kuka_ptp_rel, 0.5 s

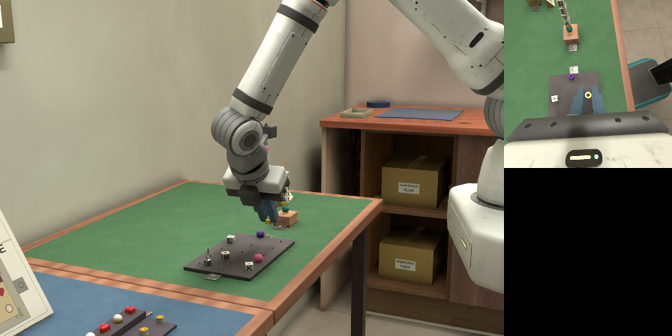R joints -12 40 110 -38 54 -32, 515 -14 77, -16 -54 -82, -96 28 0, 12. Torso joints 573. Base. Camera 358 1130 430, 16 -96 -22, -99 -16 -2

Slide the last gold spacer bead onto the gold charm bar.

PTP_REL {A1 11.01, A2 -9.96, A3 3.02, A4 -3.36, A5 1.43, A6 -10.61}
GRIP(9.0)
